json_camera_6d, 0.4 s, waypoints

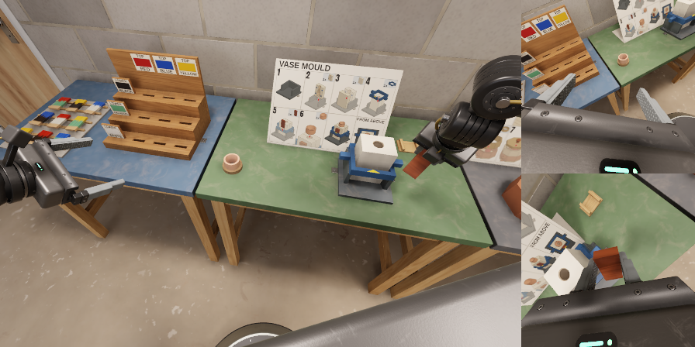R 451 -49 643, 28 20 94, 70 63 -34, 39. L -336 -22 502, 45 -24 86, 66 74 -14, 110. Base. Camera 652, 0 -63 -77
{"right": {"position": [0.451, -0.049, 0.643], "rotation": [0.660, -0.750, -0.033, 0.698, 0.630, -0.341], "gripper": 0.039}, "left": {"position": [-0.336, -0.022, 0.502], "rotation": [0.602, -0.627, -0.495, 0.657, 0.741, -0.139], "gripper": 0.110}, "base": [0.000, 0.000, 0.000]}

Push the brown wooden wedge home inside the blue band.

{"right": {"position": [0.409, -0.051, 0.634], "rotation": [0.374, -0.893, -0.252, 0.893, 0.420, -0.163], "gripper": 0.000}, "left": {"position": [-0.336, -0.022, 0.501], "rotation": [0.602, -0.627, -0.494, 0.657, 0.741, -0.138], "gripper": 0.110}, "base": [0.000, 0.000, 0.000]}
